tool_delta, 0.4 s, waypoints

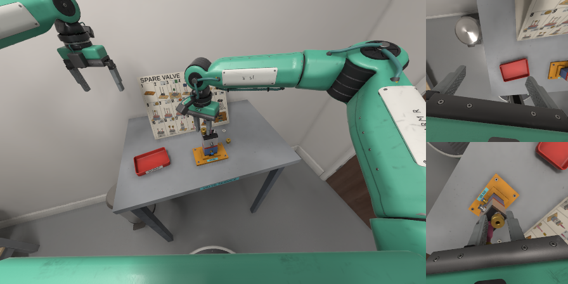R -37 364 415, 0 100 0, -92 0 38, 34. L -384 226 483, 0 100 0, 100 0 1, 110. Camera 528, 0 72 69, 100 0 0

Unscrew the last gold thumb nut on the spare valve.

R499504500500500595495 L500500500500500500500
